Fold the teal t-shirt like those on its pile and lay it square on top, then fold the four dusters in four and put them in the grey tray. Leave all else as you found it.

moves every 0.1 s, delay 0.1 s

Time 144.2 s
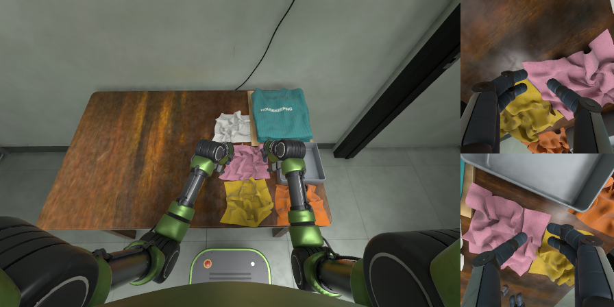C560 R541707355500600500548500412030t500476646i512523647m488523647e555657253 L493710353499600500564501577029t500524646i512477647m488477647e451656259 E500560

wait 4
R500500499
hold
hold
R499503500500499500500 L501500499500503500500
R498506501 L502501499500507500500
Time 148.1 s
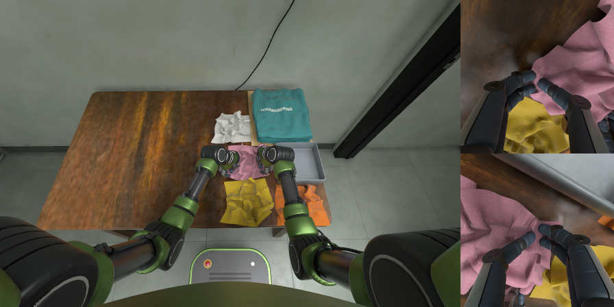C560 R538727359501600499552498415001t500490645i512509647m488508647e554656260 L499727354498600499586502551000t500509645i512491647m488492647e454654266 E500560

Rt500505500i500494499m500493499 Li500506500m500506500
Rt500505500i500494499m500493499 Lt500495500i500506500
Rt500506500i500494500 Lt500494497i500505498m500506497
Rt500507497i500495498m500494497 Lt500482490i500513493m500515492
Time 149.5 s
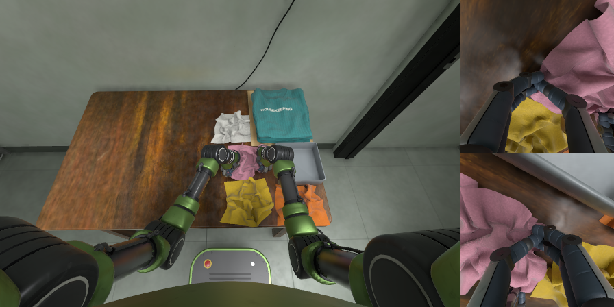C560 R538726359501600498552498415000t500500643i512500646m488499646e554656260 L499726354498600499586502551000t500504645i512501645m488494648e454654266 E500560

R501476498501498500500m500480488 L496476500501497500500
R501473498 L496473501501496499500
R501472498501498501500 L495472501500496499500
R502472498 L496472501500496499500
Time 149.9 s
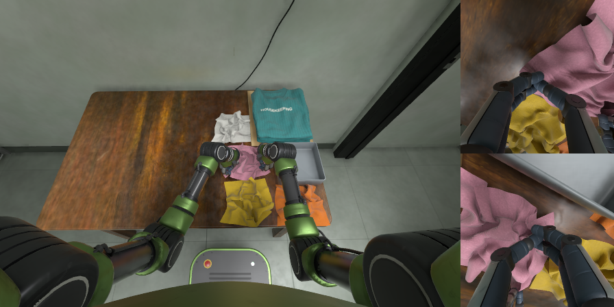C560 R538719359501600499553499415000t500501643i512500645m488497645e554656258 L498719354499600500584501554000t500503644i512501645m488494648e453655264 E500560

R502472498501498501500 L496473501500497500500
R502473498 L496473501500497500500
R502474497500498500500 L496474501500497500500
R502478498500498500500 L496477501500497500500
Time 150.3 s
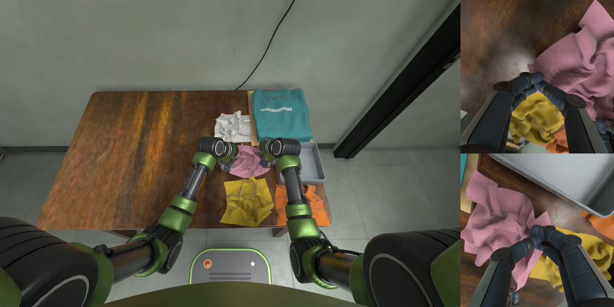C560 R539710358500600500555500416000t500501643i512500645m488497645e555656257 L497711355499600500582501557000t500503644i512501645m488494648e453655264 E500560

R501483498 L497483500
hold
L499495500500499500500
hold
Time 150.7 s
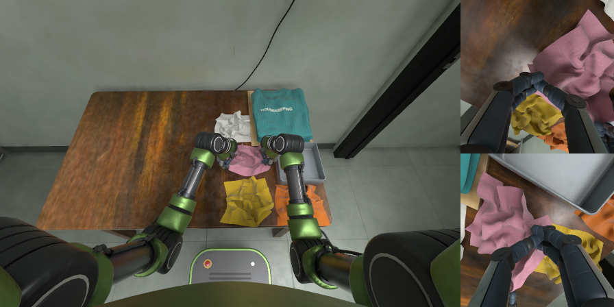C560 R539706358500600500556500417000t500501643i512499645m488497645e555656257 L496706355499600500581501559000t500503644i512501645m488494648e452655264 E500560

hold
hold
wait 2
R500493499501500501500 L500493499501500499500
R500486499502499501500 L499486499502500498500
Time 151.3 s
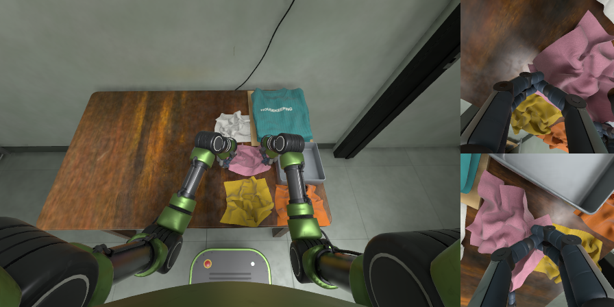C560 R539705358500600500556500417000t500501643i512499645m488497645e555656257 L496705355499600500580501559000t500503644i512501645m488494648e452655264 E500560

R499477499503499502500 L498478498503499497500
R498472498504499502500 L497472498503498496500
R497466498505498503500 L495466498503498495500
R496461499505498504500 L493461498504498494500
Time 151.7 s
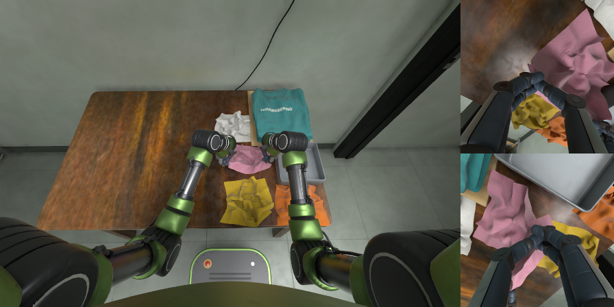C560 R538697358498600504557505418000t500501643i512499645m488497645e555657256 L496697355503600503580496560000t500503644i512501645m488494648e451655262 E500560

R494457499506497504500 L491457496504497494500
R492454499506497504500 L488454496505497494500
R489452498506496504500 L485452495505496494500
R486451499506496505500 L482451495505496494500
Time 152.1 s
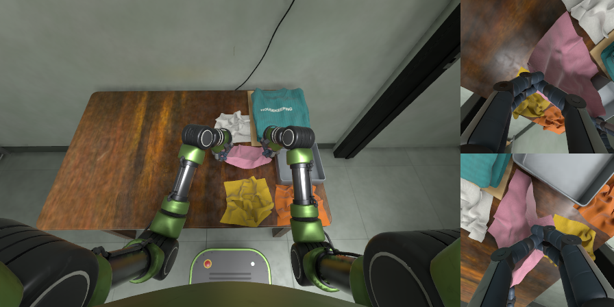C560 R537686358494599509559511420000t500501643i512499645m488497645e555657256 L493685354509599507577488562000t500503644i512501645m488494648e450656260 E500560

R484453499506495505500 L479453493505495494500
R482456499506495505500 L477457493505495495500
R481461498505494504500 L476462493504494495500
R479466498504494504500 L475467493503494496500
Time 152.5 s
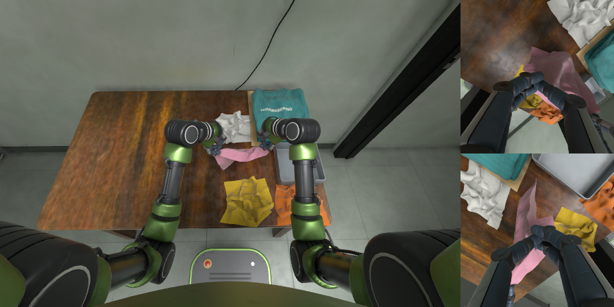C560 R531670358487598516563521425000t500501643i512499645m488497645e555656258 L486670353515598514572479566000t500503644i512501645m488494648e448656257 E500560

R478472499504494504500 L473472492503494497500
R476477499503494503500 L472477491502494498500
R472481498503493503500 L469481490502494498500
R468483497503493503500 L466483489501493499500
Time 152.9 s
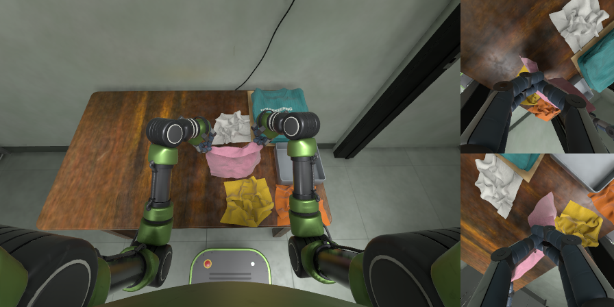C560 R523662358483597519567526430000t500501643i512499645m488497645e554656261 L477662350518597518567475570000t500503644i512501645m488494648e447657255 E500560

R463484496503493503500 L461485488501493499500
R459485495503492503500 L457485486501492499500
R454486494502492503500 L453486484501492499500
R449487493502491503500 L449487483501491499500
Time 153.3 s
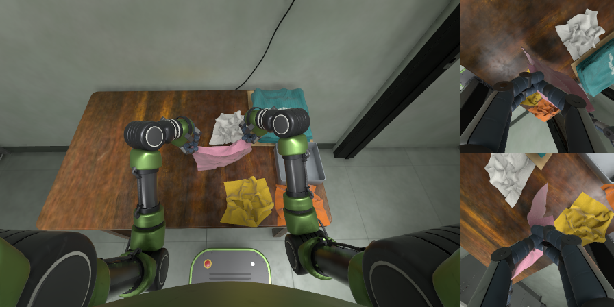C560 R511657357478596520572530437000t500501643i512499645m488497645e552655263 L464657347517596521561473575000t500503644i512501645m488494648e445657251 E500560

R445488493502491503500 L445489481501491500500
R441489493502491503500 L442489480501491500500
R440491492501491502500 L441491480501491500500
R440492492501491502500 L442492480501491500500
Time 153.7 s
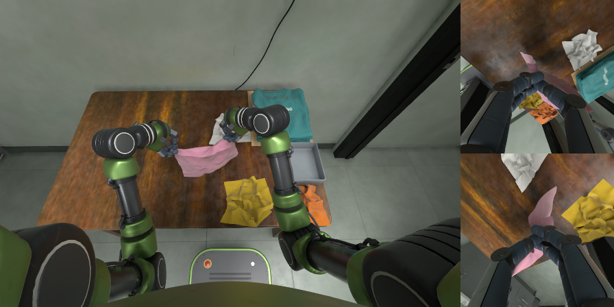C560 R496654355474595519576532444000t500501643i512499645m488497645e549655266 L449654342516596523554471579000t500503644i512501645m488494648e445657247 E500560

R443494492501491502500 L445494481501491500500
R447495492501492502500 L449495481500492500500
R452497492501493501500 L454497483500493500500
R457497493501493501500 L459498485500494501500
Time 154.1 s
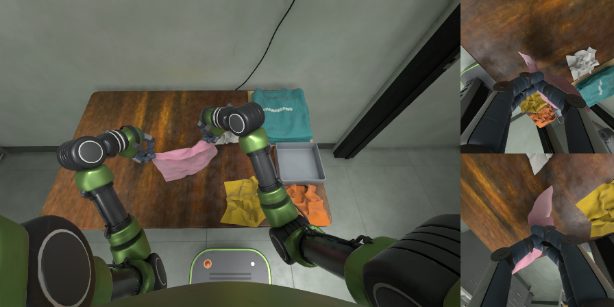C560 R476652353471594517581534452000t500501643i512499645m488497645e542652271 L430652335515595526545470584000t500503644i512501645m488494648e445657246 E500560

R464498494500494501500 L465499487500494501500
R471499496500495501500 L472499489
R481499497 L482499492
L491499496
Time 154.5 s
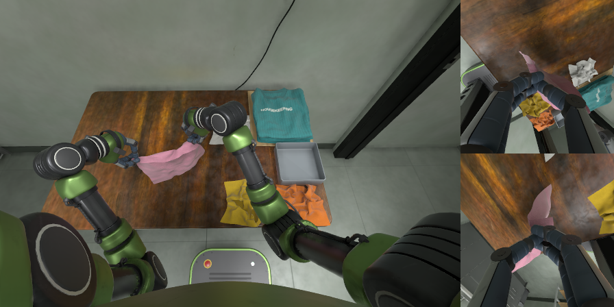C560 R465652351469594516583534457000t500501643i512499645m488497645e538651273 L420652332513596527541470586000t500503644i512501645m488494648e445657246 E500560

L497499498500499500500
hold
hold
hold
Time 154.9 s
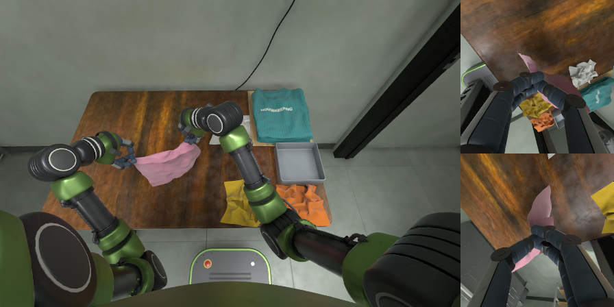C560 R464652351469594516583535457000t500501643i512499645m488497645e537651273 L419652331513596527541470587000t500503644i512501645m488494648e444657246 E500560

R501499499
hold
R502499499 L502498499
L503498499
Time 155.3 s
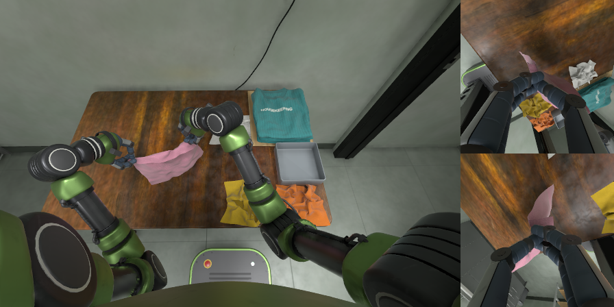C560 R464652351469594516583535457000t500501643i512499645m488497645e537651274 L419652332513596527540470587000t500503644i512501645m488494648e444657246 E500560

hold
R502499499
hold
hold
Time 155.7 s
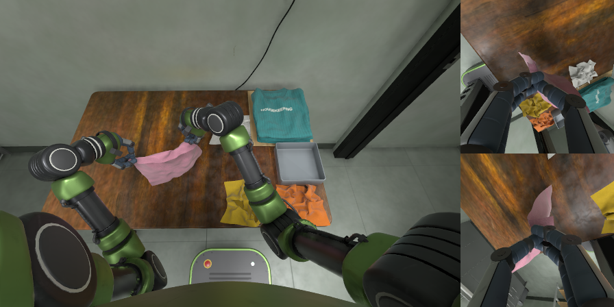C560 R465652351469594516583535457000t500501643i512499645m488497645e537651273 L419652332513596527540470587000t500503644i512501645m488494648e444657246 E500560

hold
R503503494500500498500 L503503493499500501500
R506507488499500497500 L505507487498500501500
R508512481498500495500 L508513481497500502500
R510516478497500494500 L510516478496500502500
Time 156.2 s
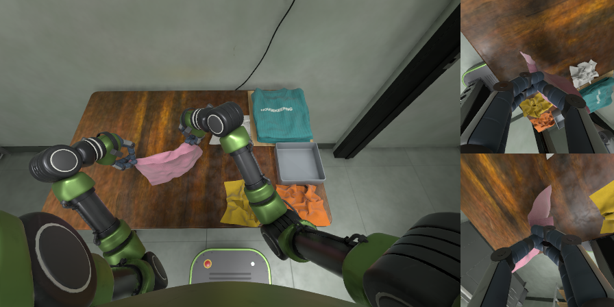C560 R466653349471595515584533457000t500501643i512499645m488497645e538652272 L420653330512596526541472587000t500503644i512501645m488494648e446657243 E500560

R510520477496500493500 L510520477496500502500
R510523478496500493500 L510523478495500502500
R508526482496500494500 L508526481495500502500
R506527487497500495500 L506528486496500502500
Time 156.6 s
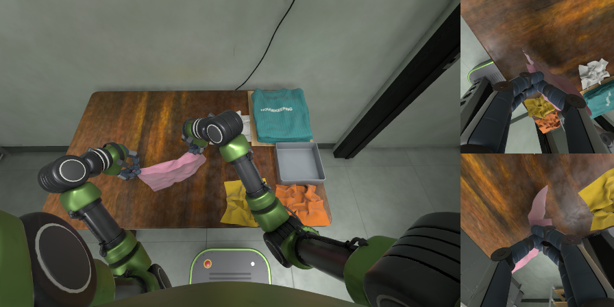C560 R468660343478597512586525456000t500501643i512499645m488497645e540653267 L423659323510597521541477588000t500503644i512501645m488494648e452657236 E500560

R503528493498500496500 L503528492497500502500
R500528500 L500528500
R496527510 L496527510
R492526520 L492526520
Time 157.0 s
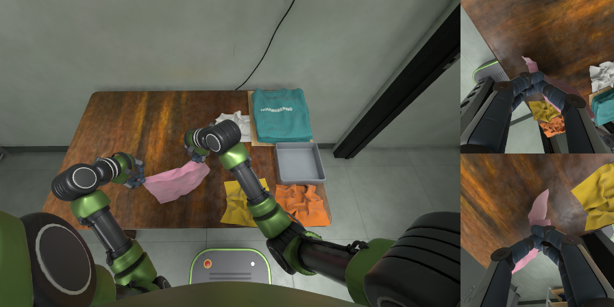C560 R469667341482598509587520455000t500501643i512499645m488497645e541654265 L424667321508598518541480589000t500503644i512501645m488494648e454656231 E500560

R489524527 L489523527
R488521530 L487521530
R487518531501500501500 L487518531501500500500
R487515532 L486515532502500499500
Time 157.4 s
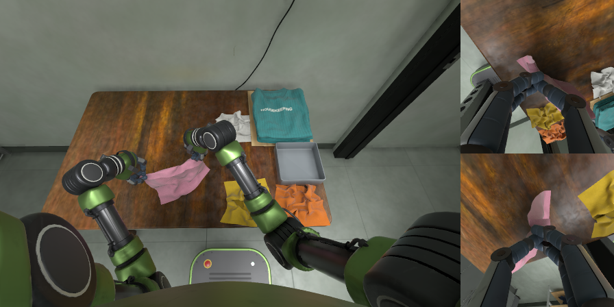C560 R466676349482598509587520455000t500501643i512499645m488497645e538652270 L420676329508598517542481589000t500503644i512501645m488494648e450657237 E500560

R488514531501500502500 L487514531
R488514531 L487515531502500499500
R489516530501500502500 L488517530
R489519529 L488518529502500500500
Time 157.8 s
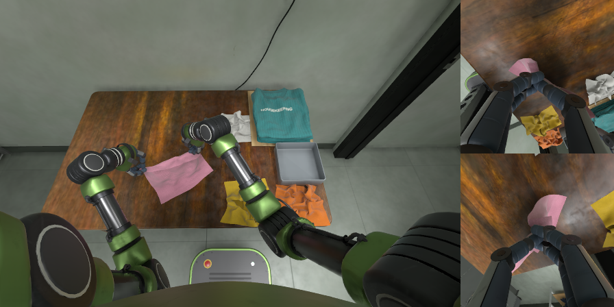C560 R462680358481598510587521455000t500501643i512499645m488497645e536650275 L416681338509598519541479589000t500503644i512501645m488494648e447657242 E500560

R489521527 L489520527
R489521527501500501500 L490521526
R490522526 L490523526501500500500
R490524525501500501500 L490524526
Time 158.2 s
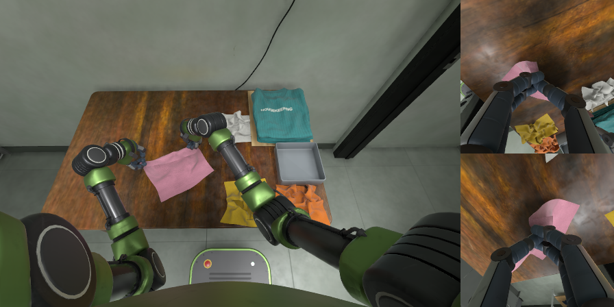C560 R458687367480598510587522455000t500501643i512499645m488497645e532646282 L412687347510598520541478588000t500503644i512501645m488494648e443657249 E500560

R491525525 L490525525502500500500
R490527524502500501500 L490526524
R491527523 L491527522
R492526520501500501500 L491526521
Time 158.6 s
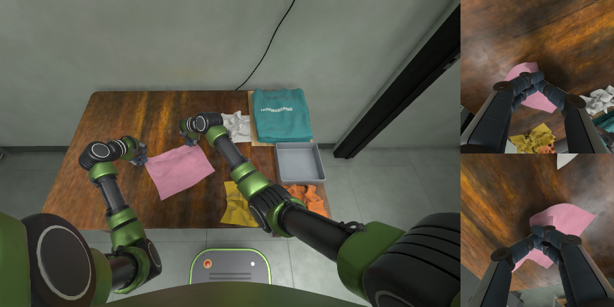C560 R455695375479597510587523456000t500501643i512499645m488497645e528642289 L409695355510597521541477588000t500503644i512501645m488494648e440656254 E500560

R494524518 L493524518501499500500
R495521515 L494521515
R496518512501500501500 L496518511
R497514509 L497514509501500500500
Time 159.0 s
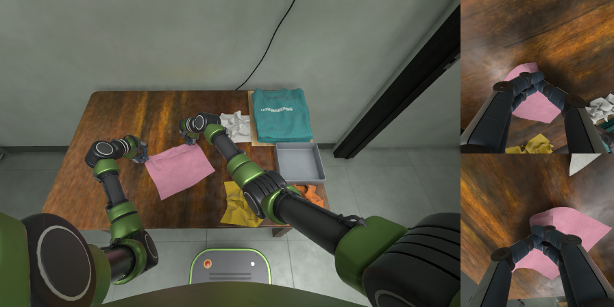C560 R452704382479597511587524456000t500501643i512499645m488497645e523634297 L406704362510597522541476588000t500503644i512501645m488494648e437655260 E500560

L498509505
R500504502
hold
hold
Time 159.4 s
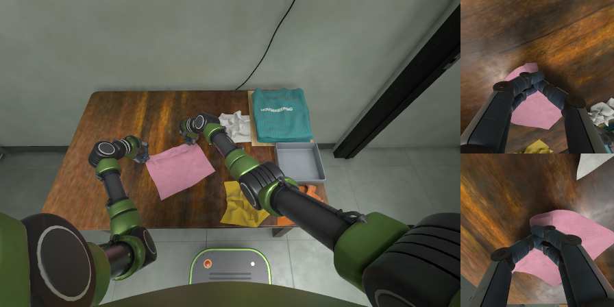C560 R451707384478597511586525456000t500501643i512499645m488497645e522632300 L405707364510597522541476588000t500503644i512501645m488494648e436655261 E500560

hold
hold
R503499497500499499500 L504499496499498500500
R504499496499498498500 L507499492498495501500
R507500494498496497500 L511500486497492502500
